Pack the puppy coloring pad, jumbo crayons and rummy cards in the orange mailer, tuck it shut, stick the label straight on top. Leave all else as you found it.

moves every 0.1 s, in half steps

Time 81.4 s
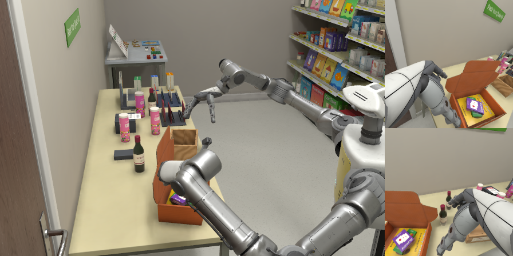C524 R507654631477584451409500542104t509490633i525612635m506611635r489613631e606647694 L488661524512571570598500482073t509510633i516389635m507453580r489457571e559675435

Ri493500500m499444471r499442481
Ri493500500m500448453r500436454
Rm501468454r501460446
Rr502486462
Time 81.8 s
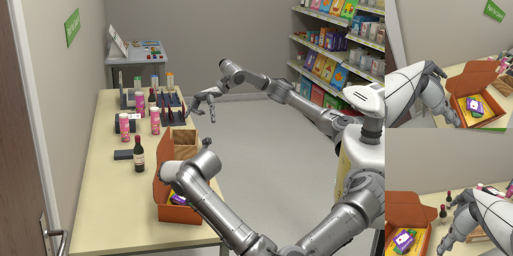C524 R507654631477584451409500542075t509490633i517611634m506550591r488544590e606647694 L488661524512571570598500482073t509510633i516389635m507453580r489457571e559675435

Rm501497490r501498485
Rm501499497r501499493
Rr500501495
Rm500500499r500501497
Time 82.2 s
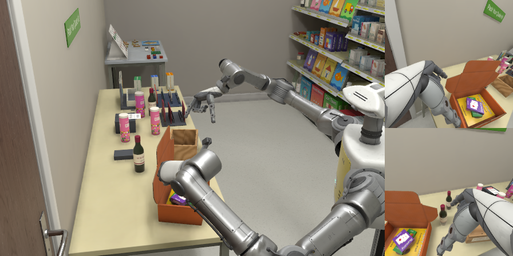C524 R507654631477584451409500542073t509490633i516612634m507547581r489543572e606647694 L488661524512571570598500482073t509510633i516389635m507453580r489457571e559675435

hold
hold
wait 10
R499508488504498500500t501504501i500493502 L504512502498498500500t501495501i501502501
R499518474510494499500t501507501i500490502 L506530505496498500500t501492501i500505501
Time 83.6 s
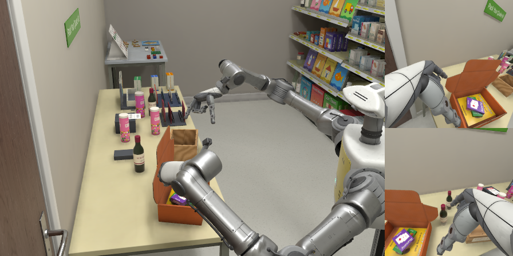C524 R507656630478585452409499541070t509492634i516609635m507547580r489544572e605648694 L488663524512571569599500483070t509508633i516390635m507453580r489457571e559675435

R496528455518492498500i500491501 L507544507494498499500i500505501
R493534445522490496500t501504500 L507550507494496499500t501495500i500505500
R494538439522488496500t501503500i500497500 L507550507494496499500t501496500i500504500
R494540439522488496500t501503500i500496500 L507550507494496499500t501496500i500504500
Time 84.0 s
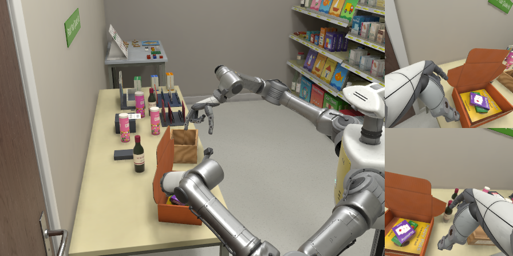C524 R505664619484592464406496533059t510498634i516601636m507547580r489544572e598647688 L489674526511574566599499485059t510500634i516397636m507453580r489457571e561678433

R494540441522488496500t501504500i500496500 L507548511494496499500t501495500i500505500
R494540441522488496500i500497500 L505548513494496499500t501495500
R493540445522488498500t501503500i500496500 L503546512494496499500t501495500i500504500
R493542449522488498500t501504500i500496500 L503544512494496499500t501495500i500504500
